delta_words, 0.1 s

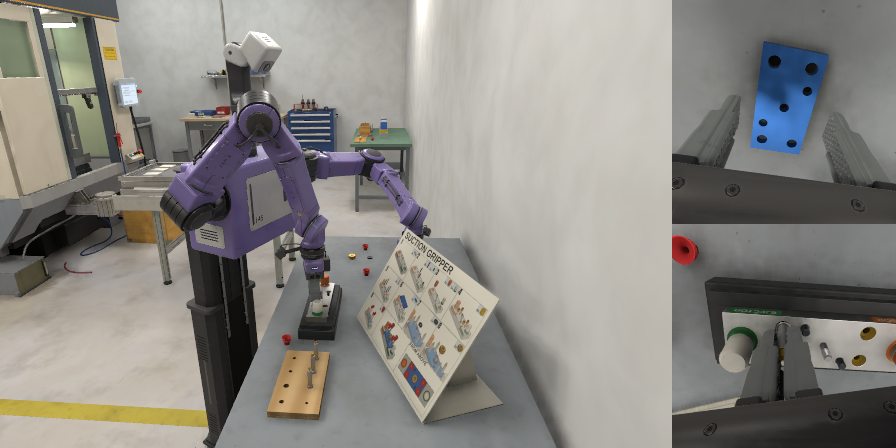R -73 599 1079, 0 100 0, -16 0 99, 9. L 235 650 1290, 0 100 0, 61 0 -79, 76. Base. Camera 689, -1 34 94, 100 2 0

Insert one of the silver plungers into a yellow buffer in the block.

R down 2 open 15 L right 0 B500500500
